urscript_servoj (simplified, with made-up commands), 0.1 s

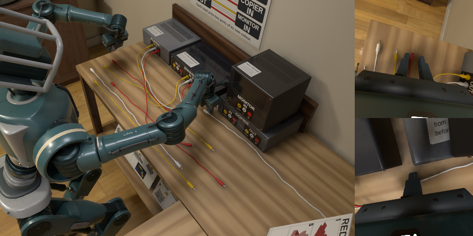R joints 94 22 -102 56 90 -70 38, 664 -178 17, 28 0 -96, -4 -100 -1, 0. L joints 116 45 -118 92 -95 100 -48, 500 359 99, 1 50 -87, 100 1 1, 23. Torso joints 256. Base. Camera -39 -844 993, 42 53 -73, 80 -60 2
right: servoj([1.6405, 0.3755, -1.7798, 0.9699, 1.5641, -1.2233, 0.6625])
right: rq_move(255)
left: servoj([2.0164, 0.7869, -2.0585, 1.6069, -1.6599, 1.7486, -0.8418])
left: rq_move(202)
set_torso([0.256])
set_base([0.000, 0.000, 0.0000])

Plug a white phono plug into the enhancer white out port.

right: servoj([1.6593, 0.3644, -1.8149, 0.9519, 1.6233, -1.2506, 0.6416])
right: rq_move(254)
left: servoj([2.0183, 0.7868, -2.0577, 1.6060, -1.6587, 1.7505, -0.8436])
set_torso([0.255])
set_base([0.000, 0.000, -0.0001])
